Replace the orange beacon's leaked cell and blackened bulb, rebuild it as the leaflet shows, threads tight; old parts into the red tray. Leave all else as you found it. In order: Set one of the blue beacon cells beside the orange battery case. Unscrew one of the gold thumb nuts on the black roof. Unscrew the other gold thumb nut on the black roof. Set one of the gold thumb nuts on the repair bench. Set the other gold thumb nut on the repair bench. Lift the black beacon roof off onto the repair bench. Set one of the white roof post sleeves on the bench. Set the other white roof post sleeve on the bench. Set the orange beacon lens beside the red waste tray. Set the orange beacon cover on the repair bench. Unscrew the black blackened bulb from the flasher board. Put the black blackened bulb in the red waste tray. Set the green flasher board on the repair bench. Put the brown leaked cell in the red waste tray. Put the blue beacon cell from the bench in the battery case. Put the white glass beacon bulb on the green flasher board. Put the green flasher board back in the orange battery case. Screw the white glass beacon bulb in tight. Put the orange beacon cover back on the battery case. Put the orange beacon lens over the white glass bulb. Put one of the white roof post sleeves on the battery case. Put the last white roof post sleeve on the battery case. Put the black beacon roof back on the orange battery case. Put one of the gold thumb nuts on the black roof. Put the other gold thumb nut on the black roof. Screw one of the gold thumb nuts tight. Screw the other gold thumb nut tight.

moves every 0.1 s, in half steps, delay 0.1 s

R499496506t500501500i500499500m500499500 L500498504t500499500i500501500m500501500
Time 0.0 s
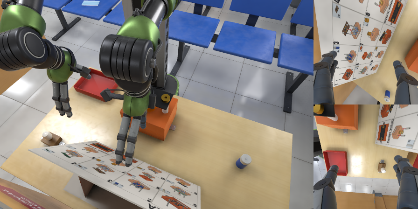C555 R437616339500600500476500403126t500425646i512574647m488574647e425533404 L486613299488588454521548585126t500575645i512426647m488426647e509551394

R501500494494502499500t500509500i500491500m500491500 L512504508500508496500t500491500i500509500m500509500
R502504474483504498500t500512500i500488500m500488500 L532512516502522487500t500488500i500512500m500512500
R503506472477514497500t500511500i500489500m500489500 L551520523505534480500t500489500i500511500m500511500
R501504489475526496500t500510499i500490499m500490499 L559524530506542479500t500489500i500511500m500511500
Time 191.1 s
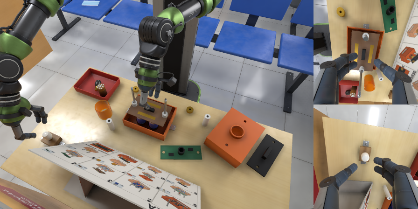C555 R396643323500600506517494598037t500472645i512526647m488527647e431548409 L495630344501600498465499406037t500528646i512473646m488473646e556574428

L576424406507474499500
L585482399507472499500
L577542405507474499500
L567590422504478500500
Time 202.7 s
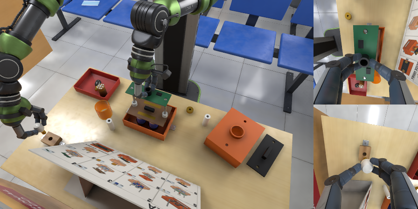C555 R397644324502600506517494598018t500483644i512518646m488518646e431548409 L491625348506600508454510412013t500514643i512483646m488485645e552573425

L502522501
L502544501t500480491
L502562501
L502570501
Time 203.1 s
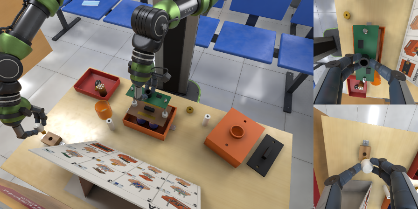C555 R397644324502600506517494598018t500483644i512518646m488518646e431548409 L491630348506600508454510412013t500515644i512483646m488486645e552573424

L502572501
L501570503
L503558504
L503544504
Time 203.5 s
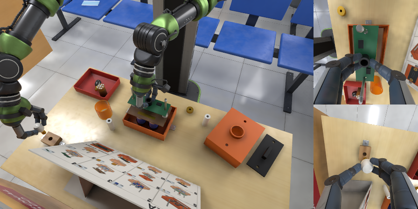C555 R397644323502600506517494598018t500483644i512518646m488518646e431548409 L491642348506599508454510412013t500515644i512483645m488486645e552573424

L504526502
L502512501
hold
Rt500520492m500480491
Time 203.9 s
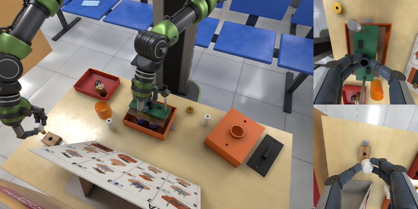C555 R397644324502600506517494598018t500483644i512518646m488518646e431548409 L491645348506600508454510412013t500515644i512483645m488486645e552573424

hold
hold
R527490509498480499500 Lt500489496i500511496m500510496
R556480517498458499500 Lt500499500i500501500m500501500
